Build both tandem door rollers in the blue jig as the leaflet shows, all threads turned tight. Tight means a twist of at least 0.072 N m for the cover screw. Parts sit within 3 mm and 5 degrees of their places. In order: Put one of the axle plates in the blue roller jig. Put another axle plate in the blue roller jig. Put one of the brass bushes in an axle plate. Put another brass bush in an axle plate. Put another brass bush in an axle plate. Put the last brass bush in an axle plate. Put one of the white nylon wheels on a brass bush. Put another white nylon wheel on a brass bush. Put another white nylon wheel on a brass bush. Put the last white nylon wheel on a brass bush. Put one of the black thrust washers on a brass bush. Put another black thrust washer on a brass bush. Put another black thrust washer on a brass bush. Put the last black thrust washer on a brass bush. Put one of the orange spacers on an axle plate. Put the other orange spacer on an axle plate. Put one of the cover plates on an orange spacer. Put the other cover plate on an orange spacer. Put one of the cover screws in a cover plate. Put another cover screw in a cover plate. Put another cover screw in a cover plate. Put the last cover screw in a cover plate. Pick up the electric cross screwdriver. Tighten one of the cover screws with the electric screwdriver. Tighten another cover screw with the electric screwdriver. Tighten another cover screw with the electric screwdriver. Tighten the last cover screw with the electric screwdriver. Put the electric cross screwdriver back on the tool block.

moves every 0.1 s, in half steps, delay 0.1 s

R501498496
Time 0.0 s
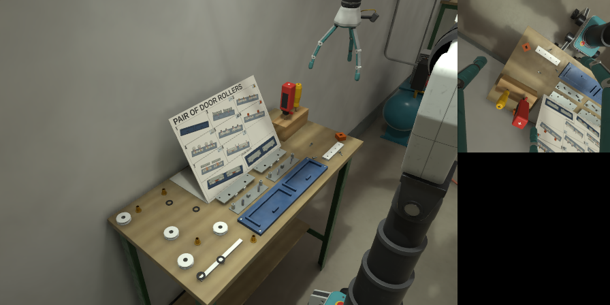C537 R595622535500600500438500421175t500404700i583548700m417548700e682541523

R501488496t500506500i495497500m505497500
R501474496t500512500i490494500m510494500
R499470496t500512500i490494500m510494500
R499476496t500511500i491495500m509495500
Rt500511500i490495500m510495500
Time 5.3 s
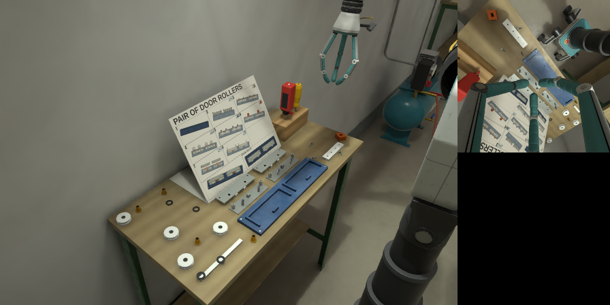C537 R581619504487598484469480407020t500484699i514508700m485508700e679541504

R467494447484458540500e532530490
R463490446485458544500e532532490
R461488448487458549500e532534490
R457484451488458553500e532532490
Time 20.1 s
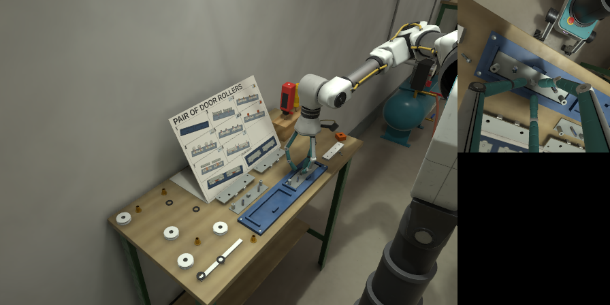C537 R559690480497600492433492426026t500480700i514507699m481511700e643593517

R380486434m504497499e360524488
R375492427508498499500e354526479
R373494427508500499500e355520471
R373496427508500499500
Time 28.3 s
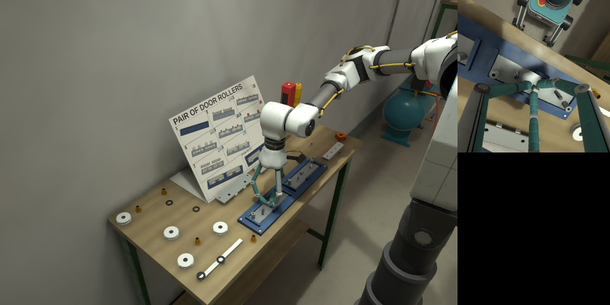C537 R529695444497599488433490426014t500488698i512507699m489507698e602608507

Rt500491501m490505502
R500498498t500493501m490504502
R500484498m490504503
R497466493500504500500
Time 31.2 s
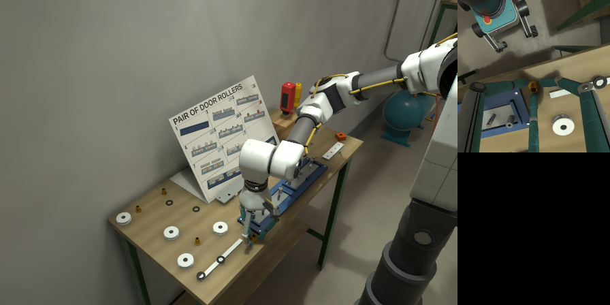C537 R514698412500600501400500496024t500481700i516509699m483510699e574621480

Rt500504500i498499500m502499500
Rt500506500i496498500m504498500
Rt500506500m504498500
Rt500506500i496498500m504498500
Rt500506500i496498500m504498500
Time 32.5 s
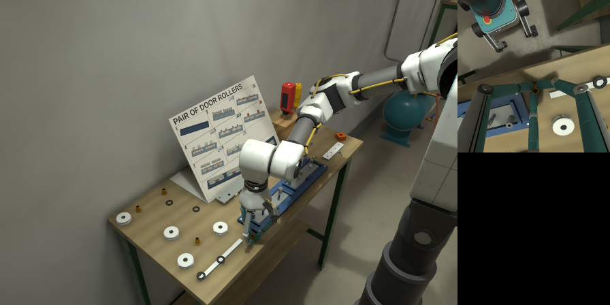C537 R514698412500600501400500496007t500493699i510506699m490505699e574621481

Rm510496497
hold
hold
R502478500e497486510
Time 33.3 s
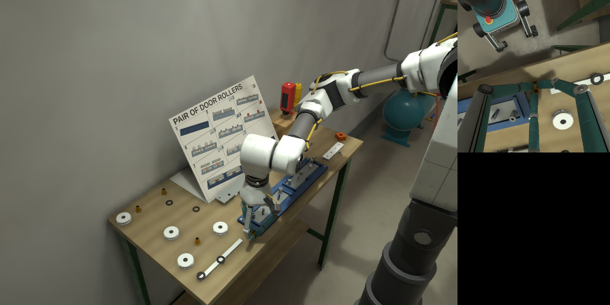C537 R515694413500600501400500496007t500493699i510506699m491506699e574619483

R567450607e588464592
R572462614e600464591
R572472616e609464586
R572482614500502498500t500506498i488494495e612466577
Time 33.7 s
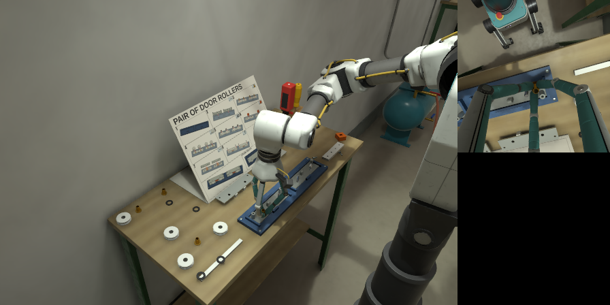C537 R524686429499600500400499496007t500493699i510506699m491506699e586613496

R568492605e610470566
R553506580
R535518554
R518518527
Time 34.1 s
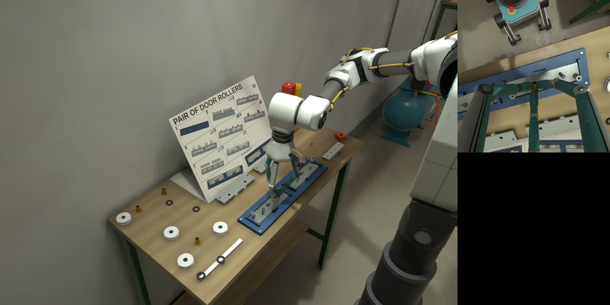C537 R535684446500600500400500497007t500493699i510506699m490506699e603609507

R508512511i489495496m511496496
hold
hold
hold
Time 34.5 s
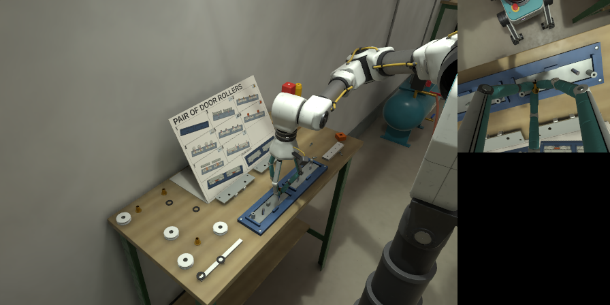C537 R537687449500600500400500497007t500493699i510506699m491506699e607609508

hold
R500500498
R503504496
R503508496
R503512496t500505499i488495496
R500514498
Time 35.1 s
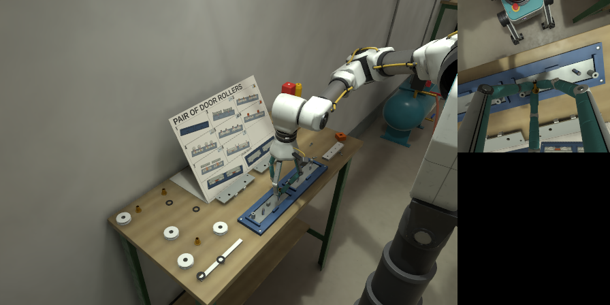C537 R538688449500600500400500497007t500493699i510506699m491506699e607609508

R500514498
R500514498
R501514496
R501514496
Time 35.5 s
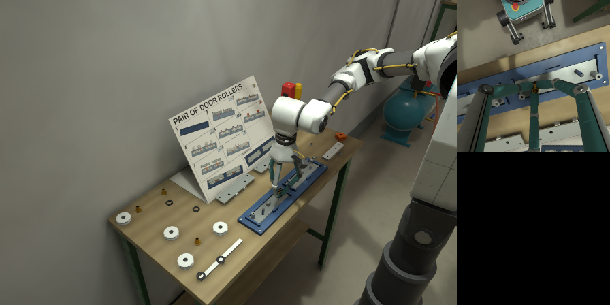C537 R538690450500600500400500497007t500493699i510506699m491506699e607610508

R501514496
R500514498
R500514498
R500512498
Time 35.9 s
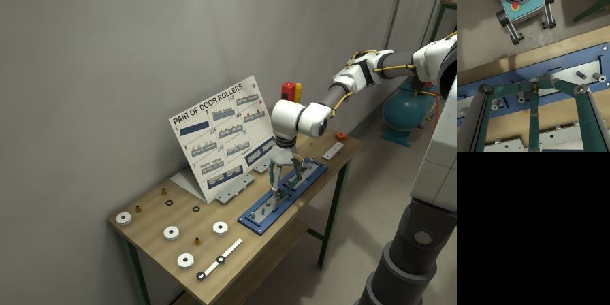C537 R538693449500600500400500497007t500493699i510506699m491506699e607612507

hold
hold
hold
hold
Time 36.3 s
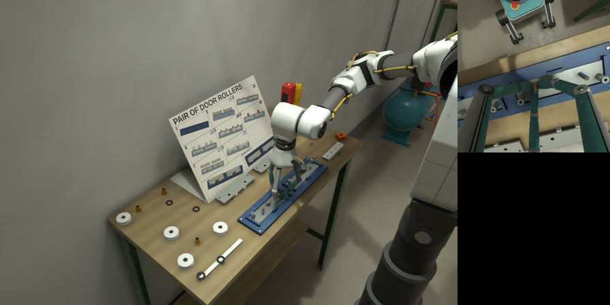C537 R538694450500600500400500497007t500493699i510506699m491506699e608612507

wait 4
Rt500503499i494497498m505498498
Rt500499500i500500501m500500501
R501500496i501500500m499500500
Rt500498500i502501500m499501500
Rt500498500i502501499m499501499
Rt500497500i502502500m498502500
R500498498t500491500i505503500m494503500
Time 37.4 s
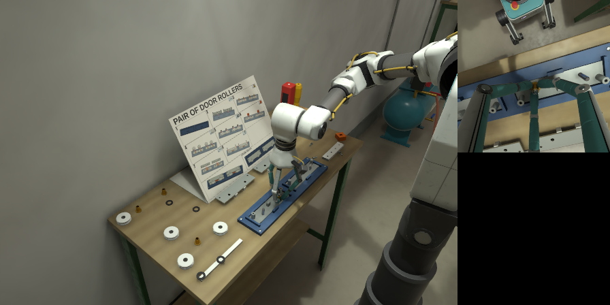C537 R538694449500600500400500497013t500490700i512507699m489508699e607612507

Ri503502500m496502500
Rm498500500
hold
R500488498
R499468496
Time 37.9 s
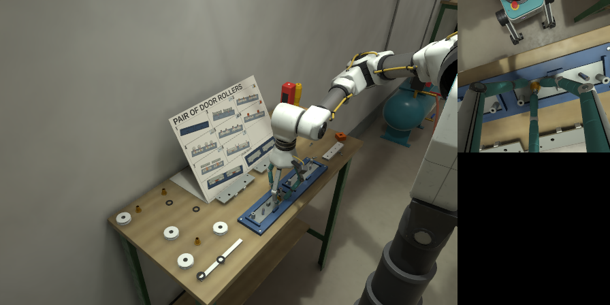C537 R538694449500600500400500497024t500482700i516510699m484509699e608612507

R482456485
R452452467i500499500
R423460448
R400472435e393494454
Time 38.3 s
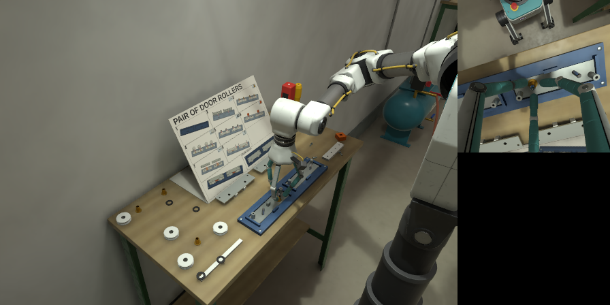C537 R535689448500600500400500497024t500482700i516510699m484509699e605611507

R387480427
R384482425
R384486423
R384488423500500502500
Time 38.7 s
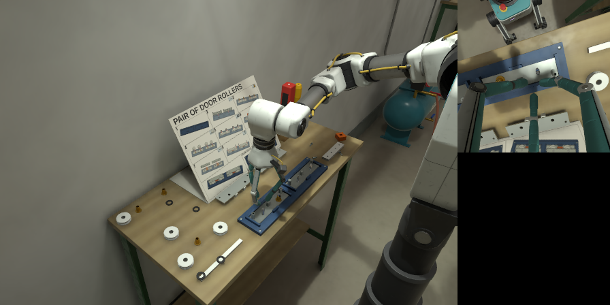C537 R519686438501600500400501497023t500482700i516509699m484509699e587611498

R384494423
R384502423
R382508422
R382512424e414490399
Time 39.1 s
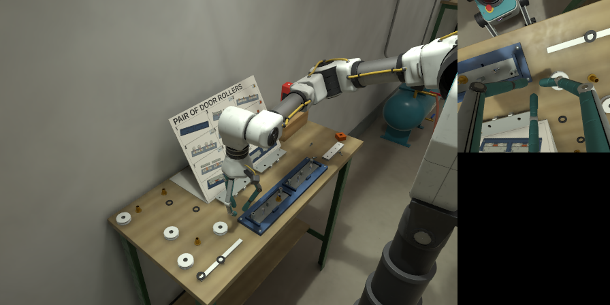C537 R501685427501600500400501497023t500482700i516509699m484509699e571611485

R386512425
R389512427
R408516438
R436524456
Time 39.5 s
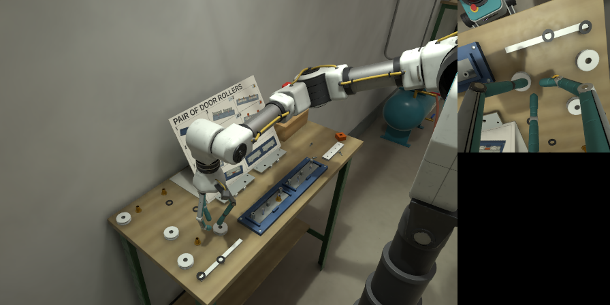C537 R483687416501600500400501497023t500482700i516509699m485509699e557609468

R463526474
R484518488
R495508493500498502500
R499502496
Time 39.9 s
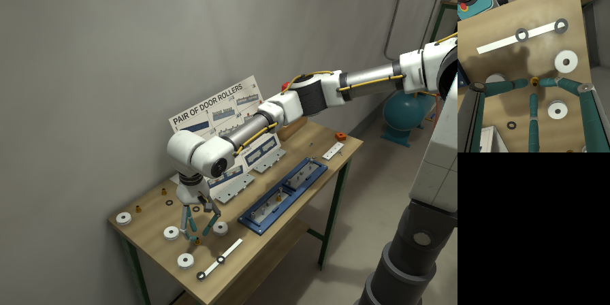C537 R474691410501600500400501497023t500482700i516509699m485509699e552609458

hold
hold
hold
R500510500
R500520500
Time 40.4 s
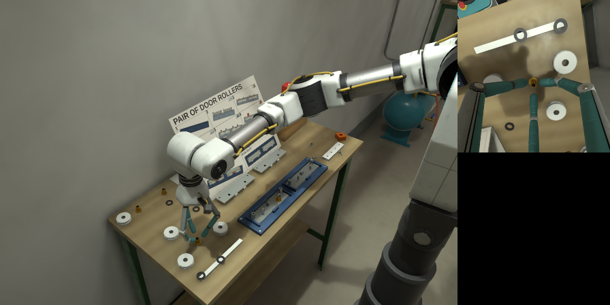C537 R474692410500600500400500496023t500482700i516509699m485509699e552609458

R500528500
R500530498
R500524498
R500518498
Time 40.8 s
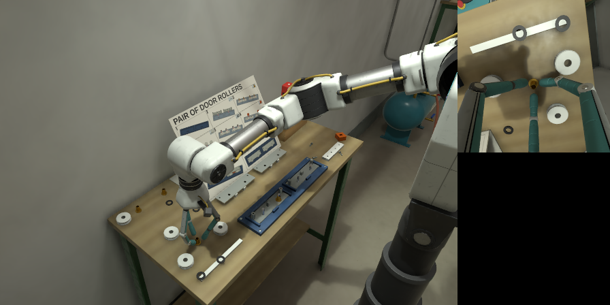C537 R474695410500600500400500496023t500482700i516509699m485509699e552611457

R500510498
hold
hold
hold
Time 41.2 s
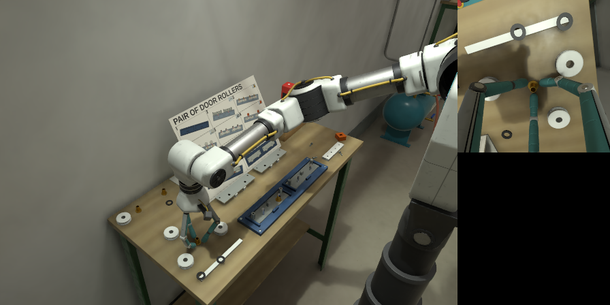C537 R474698410500600500400500496023t500482700i516509699m485509699e553612456

Rt500503500i498499500m502499500
Rt500505500i496498500m504497500
Rt500505500i496498500
Rt500505500i496498500m504497500
Rt500505500i496498500m504498500
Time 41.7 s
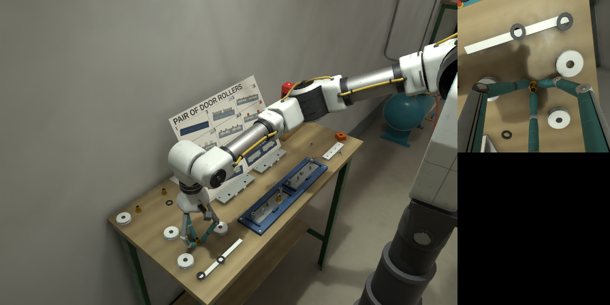C537 R474698410500600500400500496015t500486700i512507699m488507699e553612456

Rt500505500i496498500m504498500
Rt500501500i500499500m501500500
Rt500504498i495497498m506497498
Rt500508496i490494495m511494495
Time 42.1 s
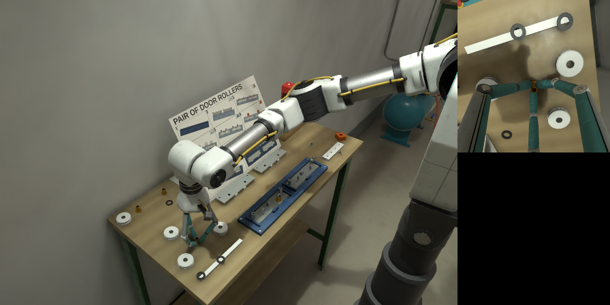C537 R474698410500600500400500496009t500490700i510506700m490506700e553612456

Ri489494495m511493495
hold
Rt500507498
hold
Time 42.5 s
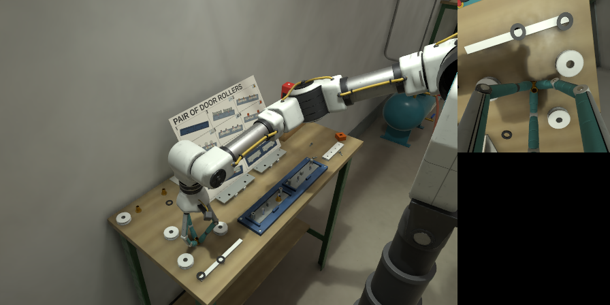C537 R474698410500600500400500496007t500491699i509506699m491505699e553612456

hold
R506478501
R513460506e504482529
R541456526e521486562
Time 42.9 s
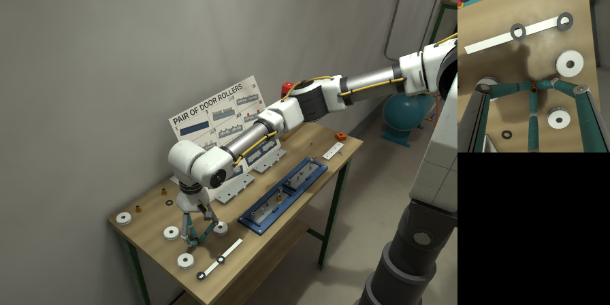C537 R474698410500600500400500496007t500491699i509506699m491505699e553612456

R570464548500502500500e545494593
R597476571e566504615
R610480581
R615484583
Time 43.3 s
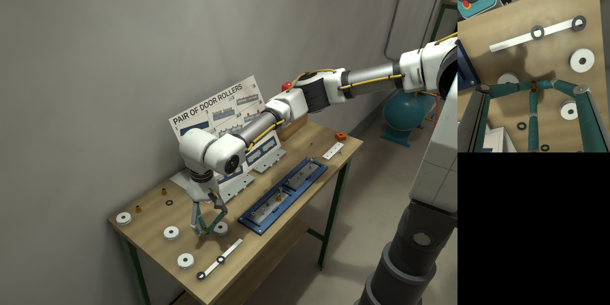C537 R482692416499600500400499497007t500491699i509506699m491505699e558611469

R619486584
R619486584
R619486584
R617486584i491494497m511495496e608488592
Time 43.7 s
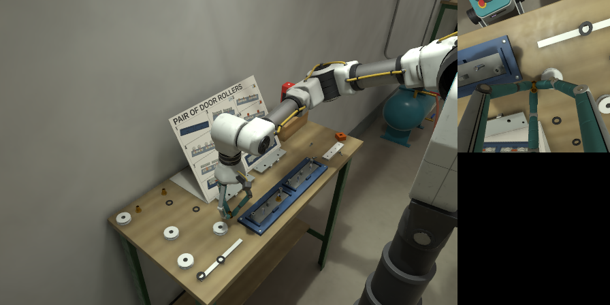C537 R500690430499600500400499497007t500491699i509506699m491505699e573612486

R617486584e611482587
R618486582e616478581
R618486582
R618486582
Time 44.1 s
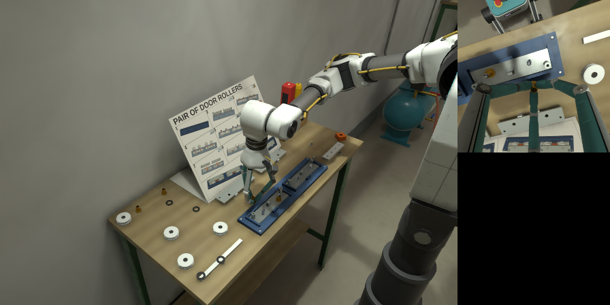C537 R518688443499600500400499497007t500491699i509505699m491505699e590610500

R617486584
R617486584
R616486581
R612488579
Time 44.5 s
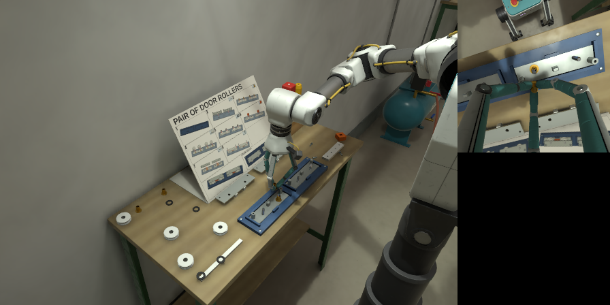C537 R536686456499600500400499497007t500491699i509505699m491505699e610607510

R605490574e633456531
R583502556
R557512537
R530514518
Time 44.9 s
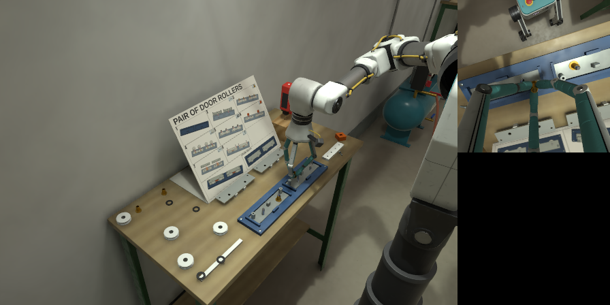C537 R553685468499600500400499497007t500491699i509505699m491505699e630601515

R513510508
hold
hold
hold
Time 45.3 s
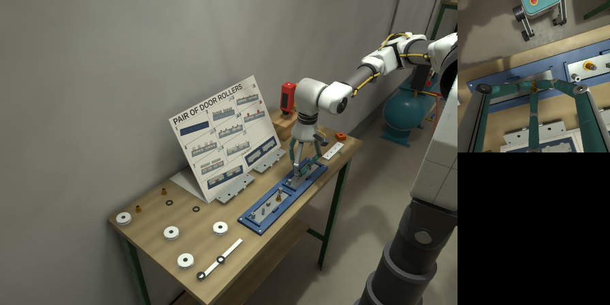C537 R556687471500600500400500497007t500491699i509505699m491505699e635600516

hold
R499500496t500506498i490494496m510493496
R498504498
R498508498
R498512498
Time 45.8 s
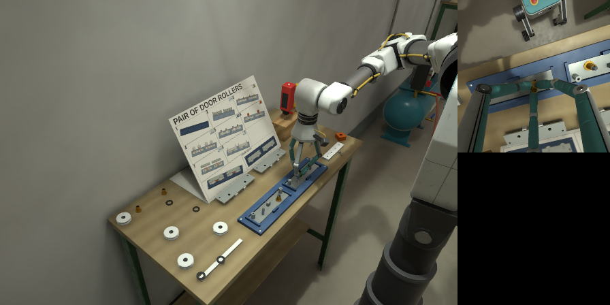C537 R556687471500600500400500497007t500491699i509505699m491505699e635601516

R500512498
R501514496
R501514496
R501514496
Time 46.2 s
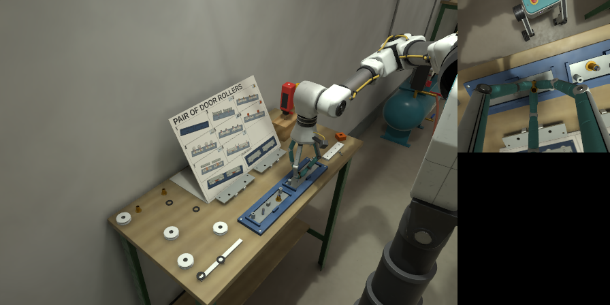C537 R556689471500600500400500497007t500491699i509505699m491505699e635602515

R500514498
R500512498
R500512498
R501512496
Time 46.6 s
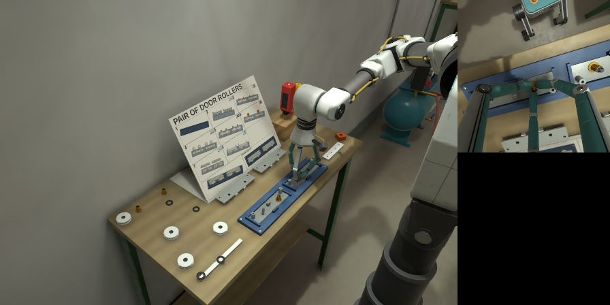C537 R556692471500600500400500497007t500491699i509505699m491504699e634603515

R501512496
hold
R500502498
hold
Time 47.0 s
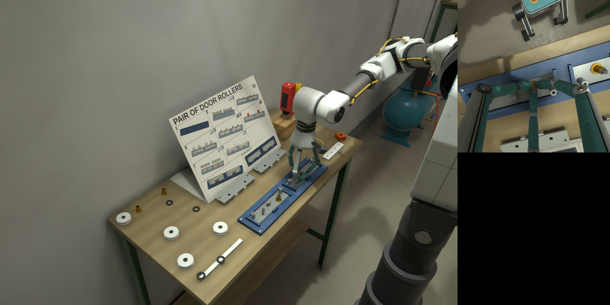C537 R556694471500600500400500497007t500491699i509505699m491505699e634604514

hold
Rt500503499i495497498m505497498
Rt500501500i499500500m500500501
Rt500499500i501500500m499501500
Rt500498500i502501500m499501500
Rt500498500i502501500m498501499
Rt500497500i502501500
Rt500495500i504502500m495503500
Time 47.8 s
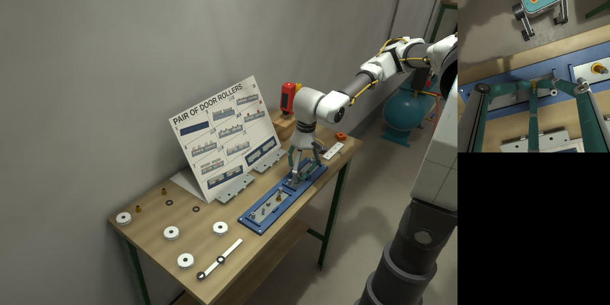C537 R556694471500600500400500497012t500488699i511507699m489506699e634604514

Rt500495500i504502500
hold
Rt500498500m499501500
R500490498
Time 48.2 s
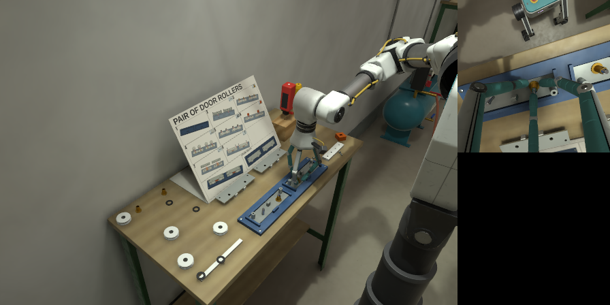C537 R556694471500600500400500497023t500482699i515509699m484509699e634604514

R500476498
R500456498
R501438496
R501434496
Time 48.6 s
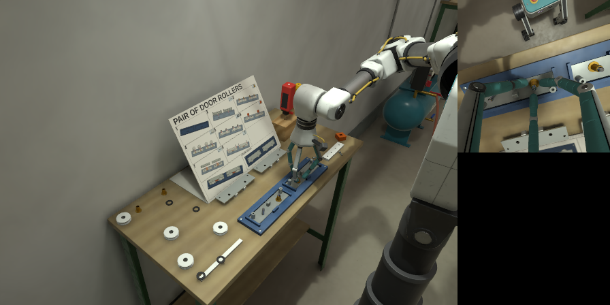C537 R556690471500600500400500497024t500482699i515509699m484509699e635603515

R501440496
R501456496
R503474496
hold
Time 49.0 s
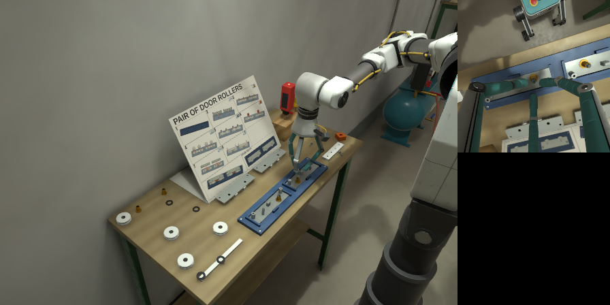C537 R556682471500600500400500497024t500482699i515509699m484509699e635599516

hold
R500496498
hold
hold
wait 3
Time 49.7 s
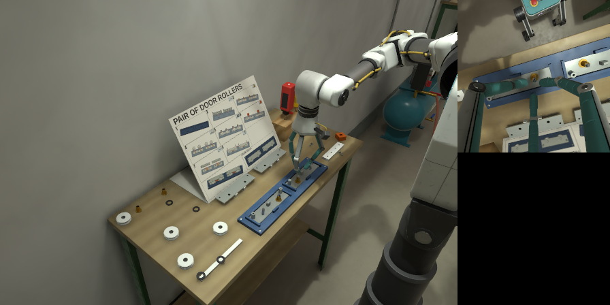C537 R556681471500600500400500497024t500482699i515509699m484509699e635599516

R499496496
hold
hold
R500498498
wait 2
B500500502
B499501510
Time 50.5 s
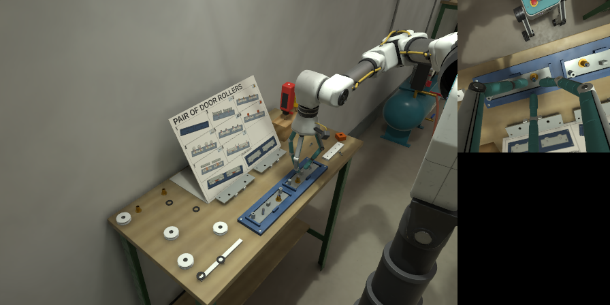C537 R556681471500600500400500497024t500482699i515509699m484509699e635598516

B497503520
B496504531
B495505541
B494506550
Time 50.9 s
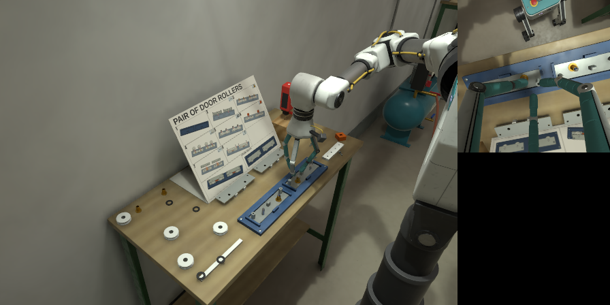C537 R550681466500600500401500490024t500482699i515509699m484509699e628599516

B493507559
B492508566
B491508572
B490509576
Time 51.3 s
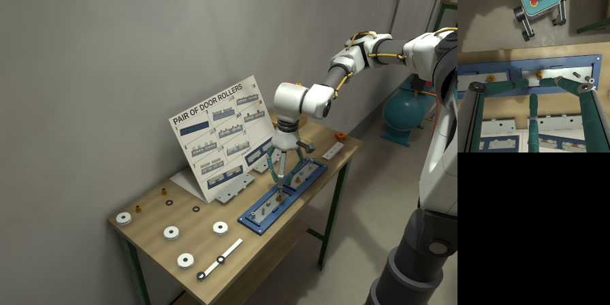C537 R537681450500600500404500472024t500482699i515509699m484509699e605599513

B490509580
B490509581
B490509581
B490509580
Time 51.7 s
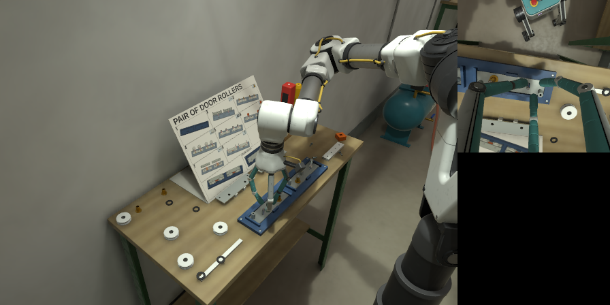C537 R524681425500600500413500451024t500482699i515509699m484509699e576599503

B490509578
B490509573
B491508567
B493507560
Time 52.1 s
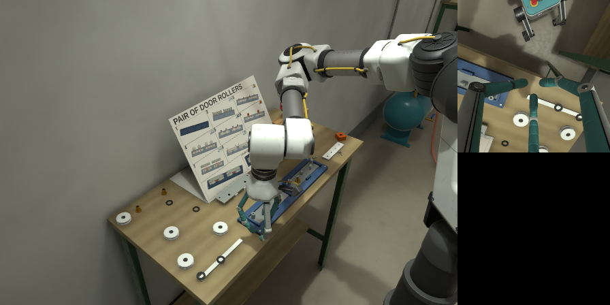C537 R517681400500600500426500433024t500482699i515509699m484509699e550598487

B494506552
B495505543
B496504533
B497503522
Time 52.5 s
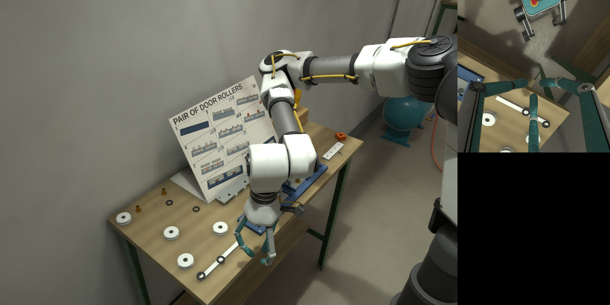C537 R516681383500600500437500422024t500482699i515509699m484509699e535598473

B498502512
hold
hold
R500498500 B500500500
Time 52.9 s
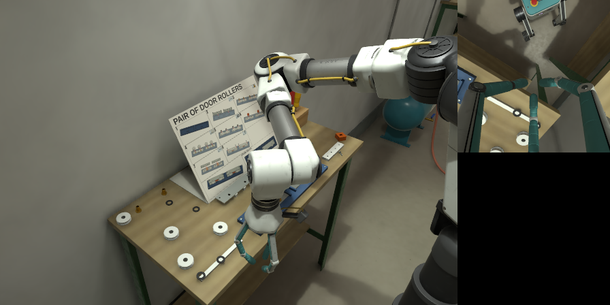C537 R516681379500600500439500421024t500482699i516509699m484509699e531598469

R484500510500498500500
R464500525502494500500
R435502545502488502500
R410504562502484502500
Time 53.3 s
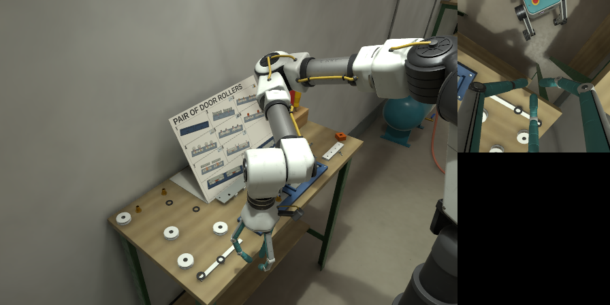C537 R513681382500600500441500419024t500482699i516509699m484509699e532598470

R395506572502482502500
R386508578504482503500
R381506582504480503500
R379506582504480503500
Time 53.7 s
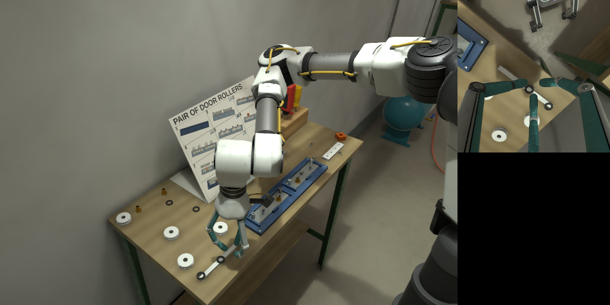C537 R497683393499600501449501414024t500482699i516509699m484509699e534594474

R379506584504480503500
R381508584504480503500e496482501
R381506584503480505500
R381506584503480505500
